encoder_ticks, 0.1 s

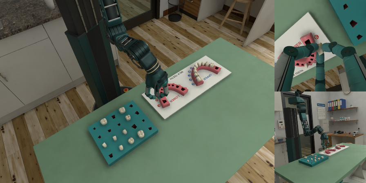R joints 29 10 103 21 -77 150, 463 -170 112, 3 -1 -100, -100 -5 -3, 9, tips 0 -13 152, 11 6 152, -11 7 152. Torso joints 806. Base. Camera 702 -605 776, -39 48 -78, 83 56 -7
2382,2166,3215,2285,1174,3750,9,0,-13,152,11,6,152,-11,7,152,806,0,0,2048

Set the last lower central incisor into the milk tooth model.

2302,2118,3281,2258,1160,3801,0,0,-8,149,5,3,149,-3,2,148,806,0,0,2048
